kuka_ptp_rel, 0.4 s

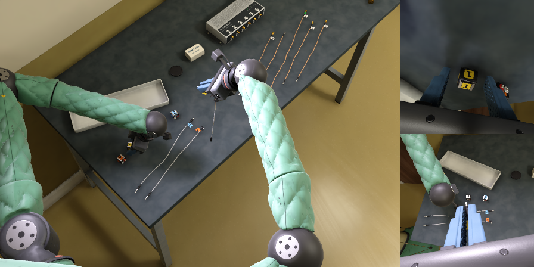R joints 112 -3 -103 70 -25 59 -64, 719 412 383, -36 61 -71, 86 50 0, 5. L joints 89 82 -109 123 79 -103 2, 488 550 21, -37 33 -87, -66 -75 0, 52. Torso joints 675. Camera 278 -306 1581, 25 42 -87, 85 -53 -2

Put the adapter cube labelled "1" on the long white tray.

R: GRIP(0.0)
L: PTP_REL {A1 -0.24, A2 -0.21, A3 -0.05, A4 -0.23, A5 -0.03, A6 0.21, A7 0.03}
L: GRIP(11.6)
